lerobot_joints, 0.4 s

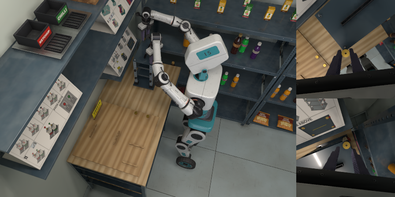R joints 128 24 -125 41 -59 102 38, 589 -328 360, 8 -5 -100, -48 -88 1, 40. L joints 123 -9 -86 55 -66 102 40, 448 -97 360, 9 -5 -99, -47 -88 0, 26. Torso joints 391. Base. Camera 77 1092 1727, 18 -52 -83, -95 -32 -1
{"right_j1.pos": 128.3, "right_j2.pos": 24.2, "right_j3.pos": -124.9, "right_j4.pos": 41.1, "right_j5.pos": -58.8, "right_j6.pos": 101.5, "right_j7.pos": 38.4, "right_grip.pos": 31, "left_j1.pos": 122.7, "left_j2.pos": -8.5, "left_j3.pos": -85.8, "left_j4.pos": 54.9, "left_j5.pos": -66.1, "left_j6.pos": 102.3, "left_j7.pos": 39.6, "left_grip.pos": 20, "t1.pos": 391.2, "forward.pos": 0.0, "left.pos": 0.0, "turn_left.pos": 0.0}

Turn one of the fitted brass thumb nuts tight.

{"right_j1.pos": 128.1, "right_j2.pos": 24.0, "right_j3.pos": -124.9, "right_j4.pos": 40.6, "right_j5.pos": -59.0, "right_j6.pos": 101.2, "right_j7.pos": 38.1, "right_grip.pos": 31, "left_j1.pos": 122.5, "left_j2.pos": -8.8, "left_j3.pos": -85.9, "left_j4.pos": 54.4, "left_j5.pos": -66.2, "left_j6.pos": 102.3, "left_j7.pos": 39.4, "left_grip.pos": 0, "t1.pos": 391.2, "forward.pos": 0.0, "left.pos": 0.0, "turn_left.pos": 0.0}
